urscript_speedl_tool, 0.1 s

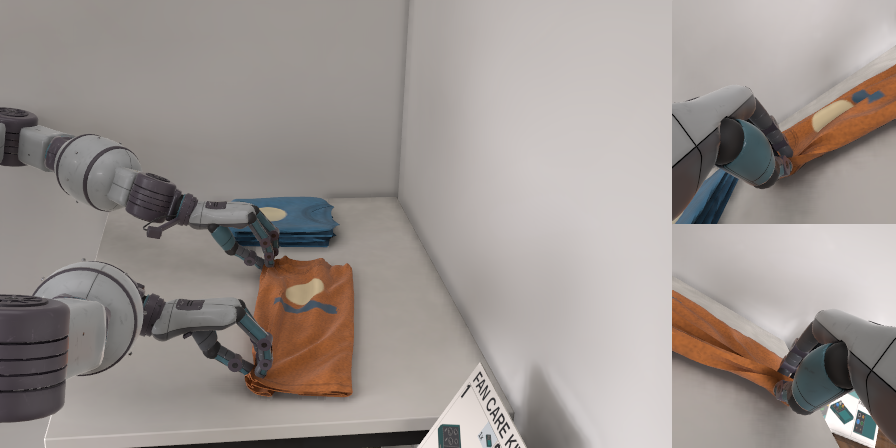R -113 740 1177, 55 83 -1, 83 -55 -2, 1, tips 22 51 151, 27 73 155, 6 71 154. L -126 739 1564, 55 83 1, -83 55 0, 0, tips 19 -52 151, 28 -69 154, 6 -68 153. Base. Camera 775, 1 39 92, 100 -3 0

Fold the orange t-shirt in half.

speedl(in_tool([0.002, -0.023, 0.006, 0.00, 0.00, 0.00]), a=5) # right
rq_move(255) # right
set_thumb([0.000, 0.000, 0.000]) # right
set_index([0.000, 0.000, 0.000]) # right
set_middle([0.000, 0.000, 0.000]) # right
speedl(in_tool([0.002, 0.023, 0.003, 0.00, 0.00, 0.00]), a=5) # left
rq_move(255) # left
set_thumb([0.000, 0.000, 0.000]) # left
set_index([0.000, 0.000, 0.000]) # left
set_middle([0.000, 0.000, 0.000]) # left
set_base([0.000, 0.000, 0.00])
